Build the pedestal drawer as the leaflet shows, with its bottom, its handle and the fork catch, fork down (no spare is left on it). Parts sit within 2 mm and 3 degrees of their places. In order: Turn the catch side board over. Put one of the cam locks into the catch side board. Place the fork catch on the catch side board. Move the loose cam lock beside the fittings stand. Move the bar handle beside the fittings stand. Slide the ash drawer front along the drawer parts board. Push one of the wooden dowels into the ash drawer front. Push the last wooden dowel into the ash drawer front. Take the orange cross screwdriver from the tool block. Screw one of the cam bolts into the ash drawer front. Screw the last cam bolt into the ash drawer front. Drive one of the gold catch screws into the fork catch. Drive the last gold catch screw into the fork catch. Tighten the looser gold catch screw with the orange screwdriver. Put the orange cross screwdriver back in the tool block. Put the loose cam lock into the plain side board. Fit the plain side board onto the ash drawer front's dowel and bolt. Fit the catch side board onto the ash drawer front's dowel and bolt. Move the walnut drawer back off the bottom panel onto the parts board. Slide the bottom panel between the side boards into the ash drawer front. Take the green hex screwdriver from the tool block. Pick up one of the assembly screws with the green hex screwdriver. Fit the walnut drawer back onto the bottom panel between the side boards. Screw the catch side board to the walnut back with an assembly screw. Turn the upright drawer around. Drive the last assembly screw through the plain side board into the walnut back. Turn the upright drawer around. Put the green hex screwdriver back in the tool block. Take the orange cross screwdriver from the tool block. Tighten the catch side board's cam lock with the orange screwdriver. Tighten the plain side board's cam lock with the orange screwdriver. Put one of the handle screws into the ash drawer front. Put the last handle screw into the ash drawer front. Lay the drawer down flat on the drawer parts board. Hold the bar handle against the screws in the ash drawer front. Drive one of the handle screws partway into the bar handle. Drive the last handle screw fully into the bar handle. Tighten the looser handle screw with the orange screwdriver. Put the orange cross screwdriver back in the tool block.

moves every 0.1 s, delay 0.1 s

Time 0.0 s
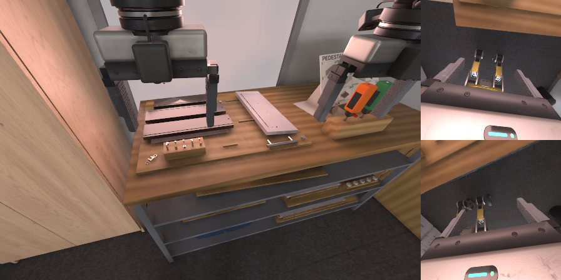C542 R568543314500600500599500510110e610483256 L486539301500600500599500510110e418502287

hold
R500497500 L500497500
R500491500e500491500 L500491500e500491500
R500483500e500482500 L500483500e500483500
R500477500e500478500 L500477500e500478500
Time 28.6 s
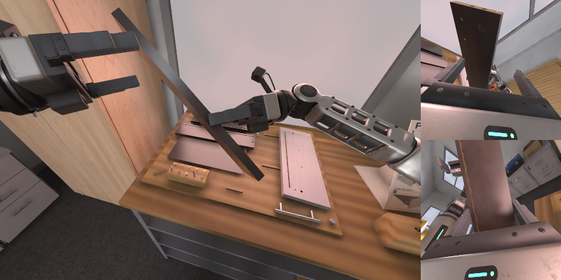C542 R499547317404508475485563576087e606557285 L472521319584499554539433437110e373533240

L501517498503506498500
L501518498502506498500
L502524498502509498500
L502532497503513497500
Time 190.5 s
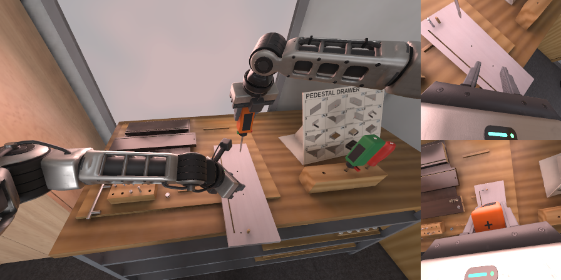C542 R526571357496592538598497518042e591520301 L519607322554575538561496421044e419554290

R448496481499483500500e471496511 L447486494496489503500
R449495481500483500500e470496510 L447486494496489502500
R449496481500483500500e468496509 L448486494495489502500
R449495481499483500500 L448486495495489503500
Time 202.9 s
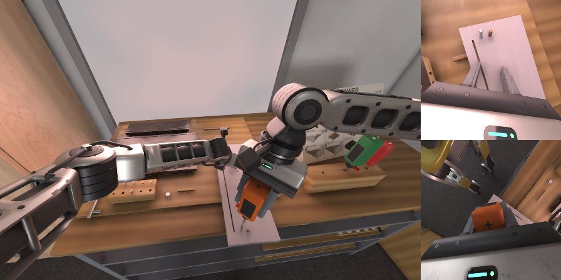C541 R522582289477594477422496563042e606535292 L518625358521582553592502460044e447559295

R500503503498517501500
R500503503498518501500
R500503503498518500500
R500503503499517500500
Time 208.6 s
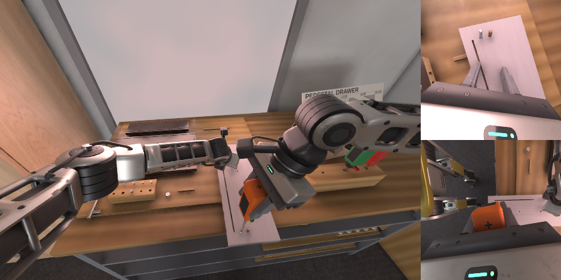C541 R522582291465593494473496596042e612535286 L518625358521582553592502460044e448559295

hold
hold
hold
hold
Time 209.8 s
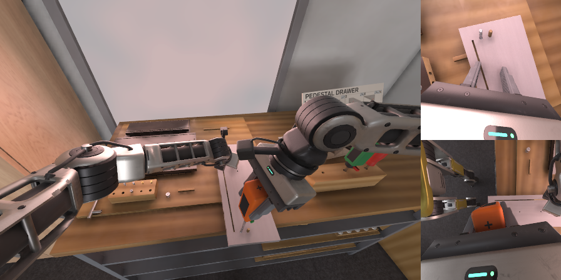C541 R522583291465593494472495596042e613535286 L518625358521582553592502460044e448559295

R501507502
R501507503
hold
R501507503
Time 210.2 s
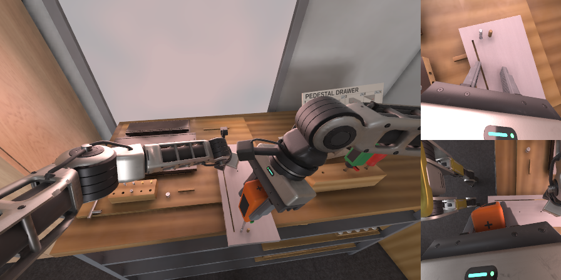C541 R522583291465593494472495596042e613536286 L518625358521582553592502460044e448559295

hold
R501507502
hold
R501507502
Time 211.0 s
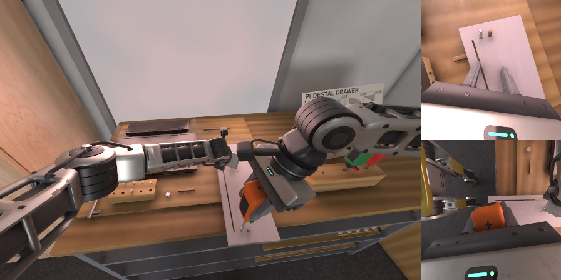C541 R522583291465593494472495596042e613536286 L518625358521582553592502460044e448559295

hold
hold
R501508502
hold
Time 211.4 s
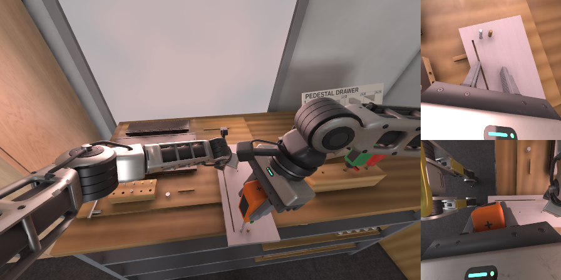C541 R522584291465593494472495596042e613536286 L519625358521582553592502460044e448559295

hold
R501508503
hold
hold
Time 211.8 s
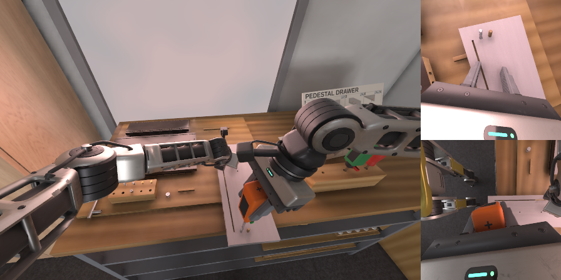C541 R522584291465593494472495596042e613536286 L519625358521582553592502460044e448559295

R501508502
hold
R501508503
R501508503
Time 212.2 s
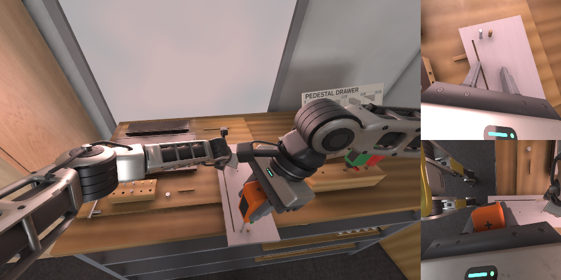C541 R522584290465593494472495596042e613536286 L519625358521582553592502460044e448559295

R501509503
hold
R501509502
hold
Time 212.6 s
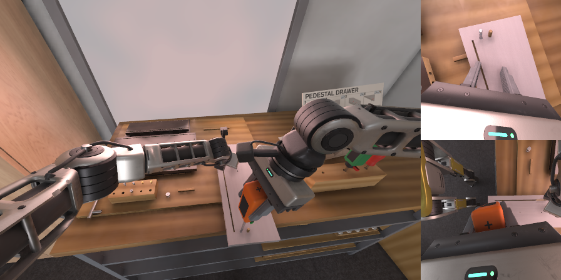C541 R522584291465593494472495596042e613536286 L519625358521582553592502460044e448559295

R501510502
hold
R502510502
R502511502
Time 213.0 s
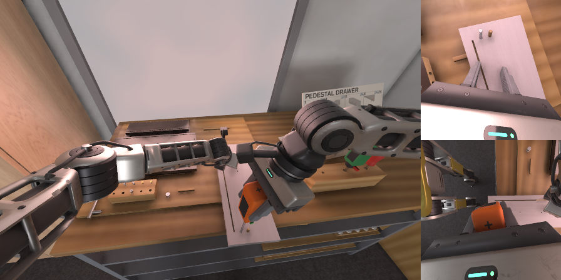C541 R522584291465594495472495596042e613536286 L519625359521582553592502460044e448559295

hold
hold
R501511502
hold
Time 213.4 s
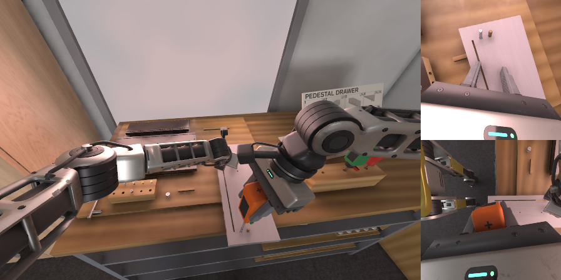C541 R522584290465593495471495596042e613536286 L519625359521582553592502460044e448559295

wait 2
R502512503
hold
R502514502
R502515502
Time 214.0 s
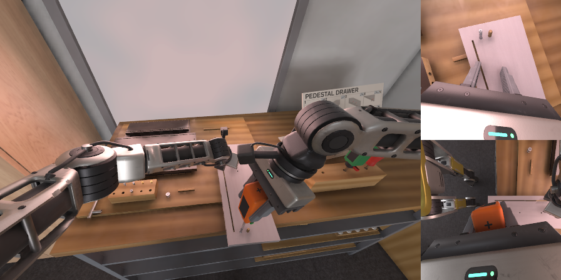C541 R522585290465593494471495595042e613536286 L519625359522582553591502460044e448559295

R502516502
R503517502
hold
R502518502
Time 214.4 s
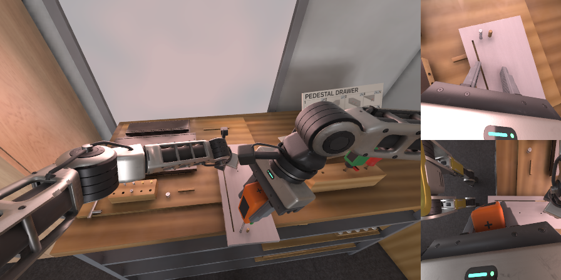C541 R522585290464593495471494595042e614537285 L519625359522582553591502459044e448559295

hold
hold
hold
hold
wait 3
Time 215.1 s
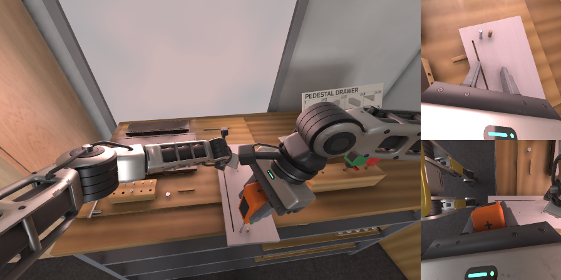C541 R522585290464593495471494596042e613537285 L519625359522582553591502459044e448559295

L496519499
L496515499
L497503499
L497489499
L492476496496498499500
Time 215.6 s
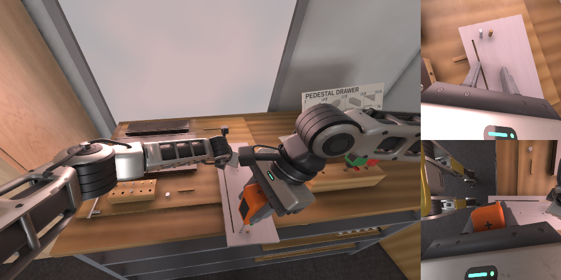C542 R522587289464593493471496596042e613537284 L519621357522583552591501460044e446556295

L484466494497497499500
L475463489497496499500
R502507501 L467468484497496500500
R502506502 L463471482497495501500
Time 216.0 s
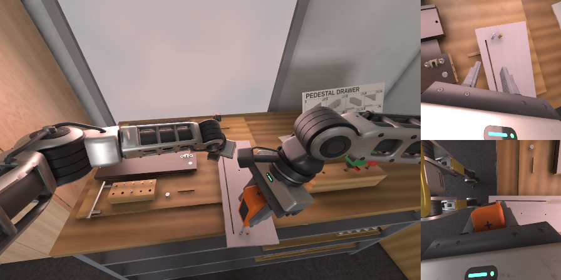C542 R522587289464593493472497596042e613537284 L510608353520584550593499464044e437550296

R501503502 L461472481497495501500e462486493
R500499503 L460475480497495500500
R499493504 L457480480497495500500
R497485504 L455488478496495501500
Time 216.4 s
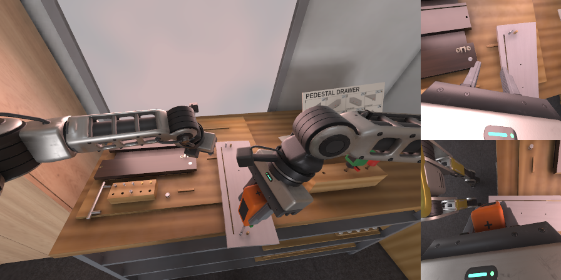C542 R521586290465593492473498596042e612537285 L491595343516587548596498472044e415542291

R494479505502502500500 L453495477496495501500
R484480510501505500500e485488516 L452499477497495501500
R474482516500507500500e476488524 L452501476497495501500
R464488522499509500500e466492530 L452502476497495501500
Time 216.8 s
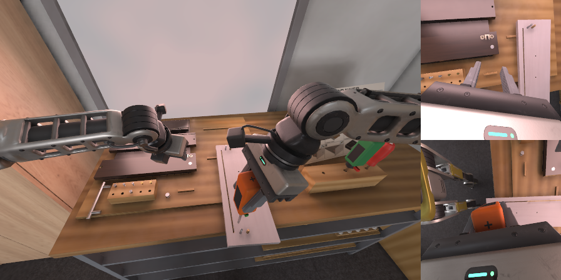C542 R515577294465594496479497598042e606532292 L470593333511589545598498479044e398540281

R458493525499512501500e460496529 L452502476497495501500
R456495527500513501500e459496526 L452502477497496500500
R456496527500512501500e456496523 L452502477497496500500
R455496527500512500500 L453501476497495501500
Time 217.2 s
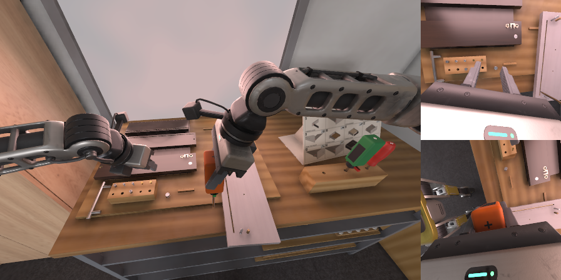C542 R498575304464593500495498600042e592531301 L452594324508590542599498485044e386538268

R455496527500513501500 L453501476497495501500
R456496527500513501500 L452502476497495501500
R456496528500512501500 L453501476497495500500
R456496528500512501500e453494506 L453501477497495500500
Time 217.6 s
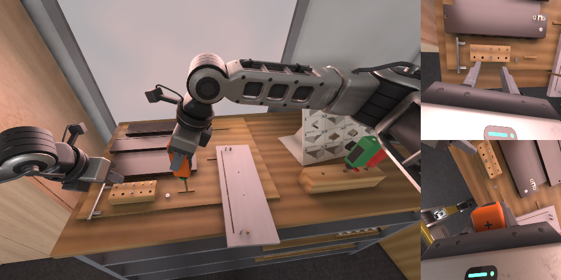C542 R479574316465593506514499599042e572530308 L431595313504592539600498493044e375536247

R456495528500513501500e455491502 L453501477497495501500
R457495528500513500500 L453503477497495501500e496495453
R458495526500512500500 L453505477497495501500e499492456
R465499522500510501500 L453509477497495501500
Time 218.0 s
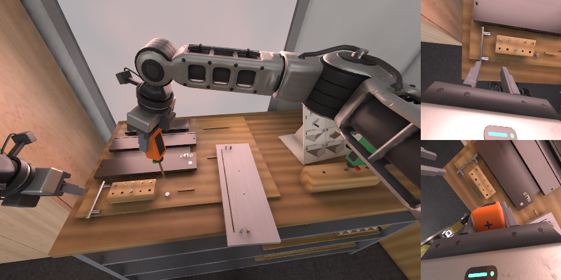C542 R459571328467594512532500595042e551526310 L410594303501594535600499500044e372533225

R474506517500508501500 L454512477497496501500
R485511511 L456512477497496500500
R495514505 L459512479498495500500
R500512502 L469510484498496501500
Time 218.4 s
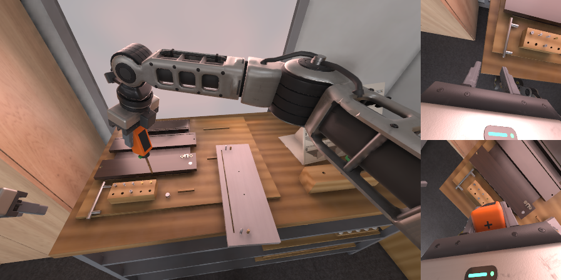C542 R449575334467593514541500591042e537527307 L390599293499595531600499507044e373530210

R501508501 L480506490
L490503495
R500501499 L497501498500499500500
hold
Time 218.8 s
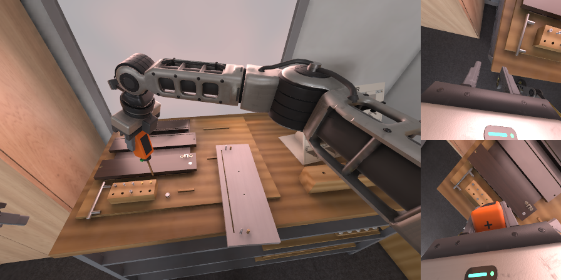C542 R449578334467593515541500591042e537529307 L382602289497596530600500510044e374528204

hold
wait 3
R500499497
hold
hold
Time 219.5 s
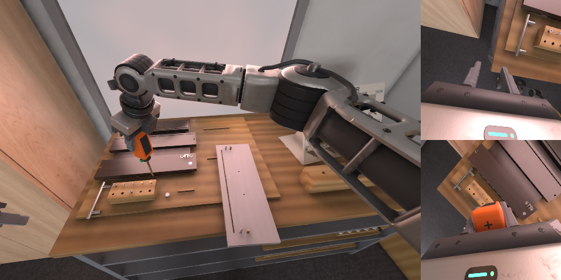C542 R449578333467593514541500591042e537529307 L382602289497595530599500510044e374528204

hold
R499500498
R497501497
R495504496
R494506496500501501500
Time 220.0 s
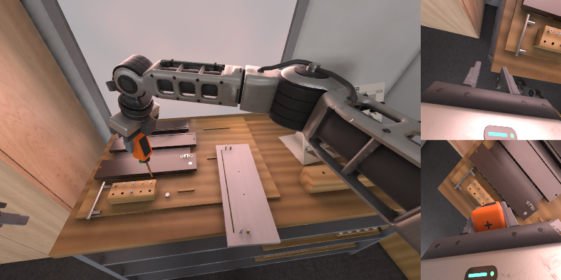C542 R449579333467593515541500591042e537529307 L382602289497595530599500510044e374528204

R496506497
R498505498
R499504499
R500504499
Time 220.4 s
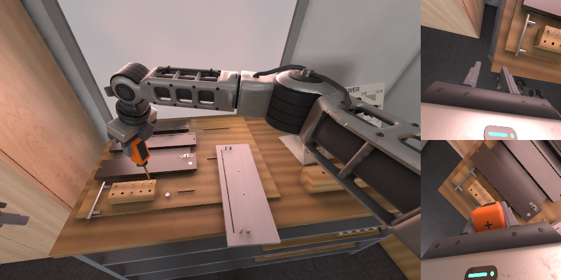C542 R447582332466593515541500591042e535531307 L382602289497595530599500510044e374528204

R501503499
R501502500
R501502500
R501503501
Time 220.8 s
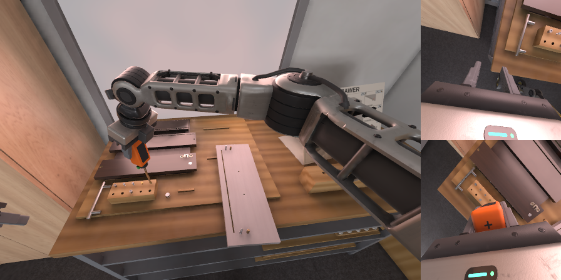C542 R447583331466593515541501591042e536532307 L382602289497595530599500510044e374528205

R502504501
hold
hold
R500502501
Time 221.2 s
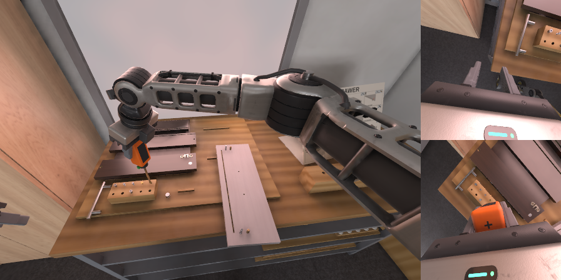C542 R447583331466593515541501591042e536532307 L382602289497595530599500510044e374528205

R499497500
R499493500
R499488500
R499485500
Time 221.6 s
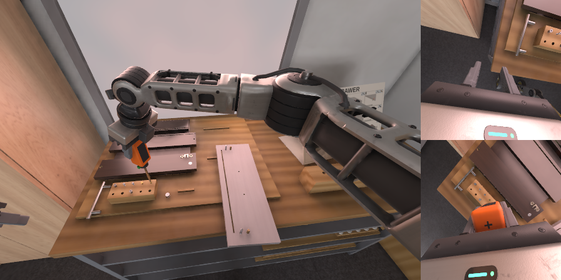C542 R447582331467593515541500591042e536532307 L382602289497596530599500510044e374528204

R500487500
R500491500
R500494500
R500497499
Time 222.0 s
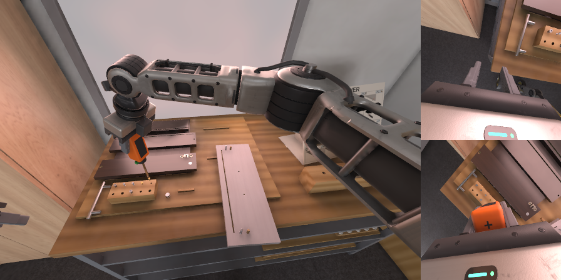C542 R447578332466593515541500591042e536529307 L382602289497595530599500510044e374528204

hold
hold
R501493501 L501499508
R503487504 L503499519
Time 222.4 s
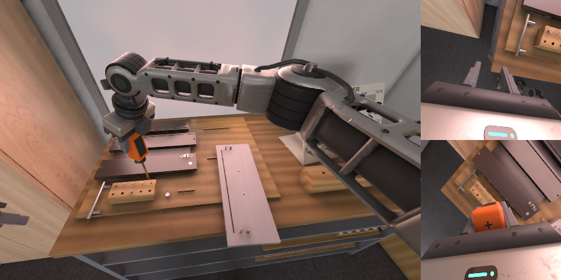C542 R447577331466593515541500591042e536529307 L382602289497595530599500510044e374528204

R510485514500502500500 L505499533
R518488525500504500500 L506499544501501500500
R525493535500505500500 L507498551
R529499540500505500500e516500503 L507498552
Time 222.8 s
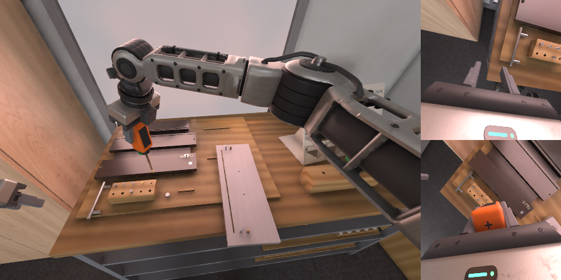C542 R451572337467593516544500590042e538527308 L384601303497595530600500510044e372531217

R531502543500506500500e512499503 L507498552501501501500
R531503543501506500500 L509499551e507506549
R528503539501506500500 L516502546501500500500e510504546
R525506534500505500500 L524505541502500500500e512503542
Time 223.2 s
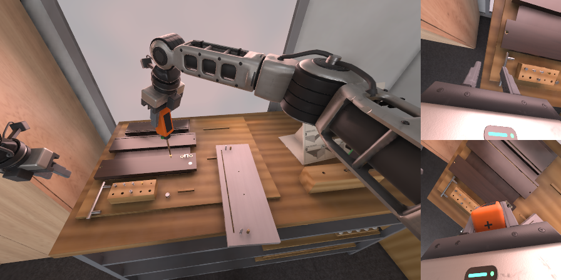C542 R466573358468593519552500585042e544528309 L388601328497595531600500508044e375536244

R517510522500503500500 L534511533
R509513511500502500500 L541513528502501500500
R503511504 L544515524
R500508501 L545516524
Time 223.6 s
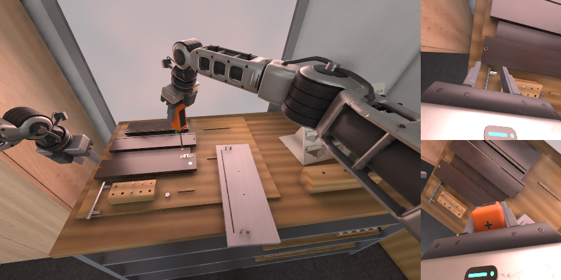C542 R472577366469593520556501583042e544530309 L402605341498595532600500508044e379538257

L545517524501501500500
L542517523
R500499499 L533522518
L523527512501500500500
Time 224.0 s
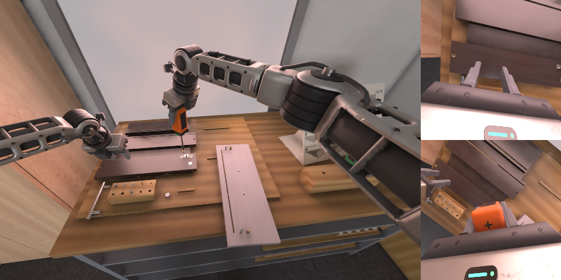C542 R472579367469593520556500583042e544531309 L423614353498594533600500507044e392545274

L511527506
L503523502
L500517500
L500513499
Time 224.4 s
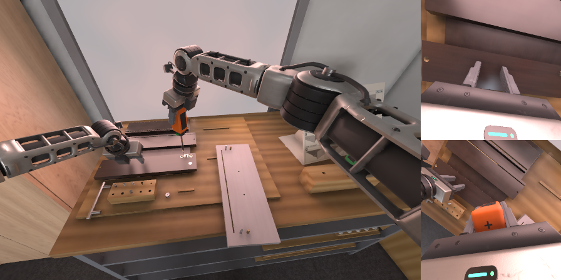C542 R472580367469593520556501583042e544531309 L427624355498594534600500507044e396549277

L499514498
L499516498
L499517498
hold
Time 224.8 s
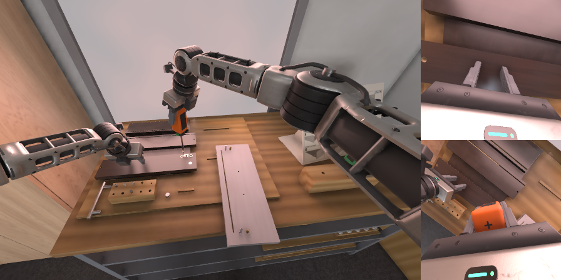C541 R472579367469593521556500583042e544532310 L427624357498593536600500507044e396550277

hold
hold
R499500503
R499501504
R498501505
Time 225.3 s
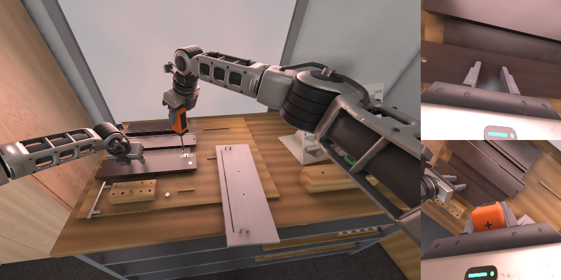C541 R472579367469593521556500583042e544532310 L427624357497593536600500507044e396550278

hold
hold
hold
R498502502
R496504501500500499500
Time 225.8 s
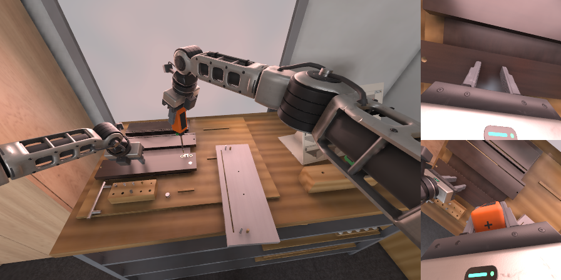C541 R472579368469593521556500583042e543532310 L427624357497593536600500507044e396550278

R495506500
R494507501
R495507501
R496507501
